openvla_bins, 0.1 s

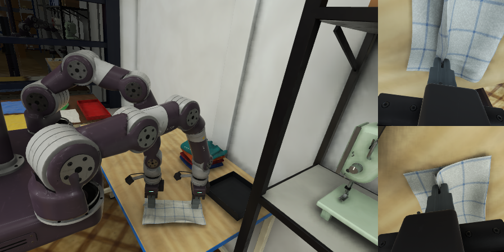R 25 333 931, -12 90 41, 7 42 -91, 2. L -155 322 910, -10 91 41, 7 42 -90, 2. Base. Camera 711, 11 -91 -41

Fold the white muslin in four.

128 129 129 128 128 128 3 128 129 129 128 128 128 0 128 128 128
